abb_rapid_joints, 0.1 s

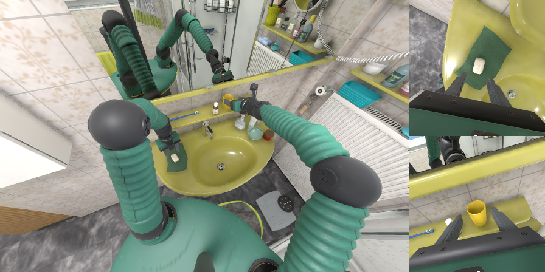R joints -4 39 28 81 33 7 -55, 699 142 306, 65 57 -49, 66 -75 0, 73. L joints 14 17 -15 127 8 36 25, 359 352 114, 0 0 -100, 86 -51 0, 54. Torso joints 688. Camera 99 33 795, 53 25 -81, 43 -91 0
T_ROB_R: MoveAbsJ [-3.6,38.9,28.3,81.3,33.1,7.0,-55.2], vmax, fine, tool0;
T_ROB_R: g_MoveTo 73.3;
T_ROB_L: MoveAbsJ [14.1,17.1,-14.8,127.2,7.6,36.5,25.0], vmax, fine, tool0;
T_ROB_L: g_MoveTo 53.9;
Set_torso [687.7];

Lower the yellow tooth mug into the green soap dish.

T_ROB_R: MoveAbsJ [-6.9,42.2,25.6,77.0,32.5,7.5,-54.2], vmax, fine, tool0;
T_ROB_L: MoveAbsJ [14.2,17.2,-14.8,127.1,7.6,36.5,25.0], vmax, fine, tool0;
